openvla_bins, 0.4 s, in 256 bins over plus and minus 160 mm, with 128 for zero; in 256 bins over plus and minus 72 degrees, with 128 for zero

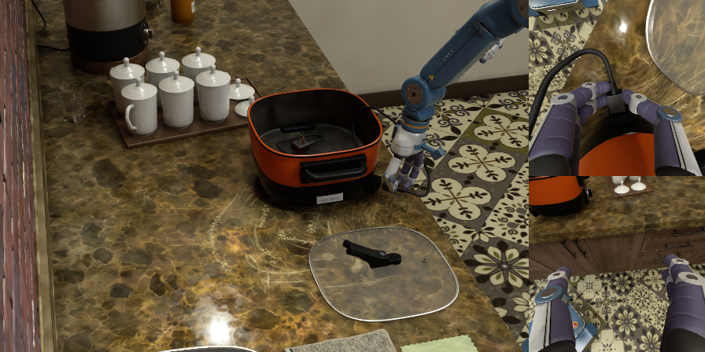R 540 -337 2272, -78 59 21, -19 -54 82, 126, tips 0 -75 146, 12 74 147, -12 74 147. L 292 20 1932, -15 84 52, -68 30 -67, 14, tips 0 14 143, 12 -16 144, -12 -18 147. Camera 1158, 0 -83 -56

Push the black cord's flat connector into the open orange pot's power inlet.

128 128 128 128 128 128 255 128 128 128 128 128 128 128 128 128 126 133 133 128 128 128 0 128 128 128 128 128 128 128 128 128
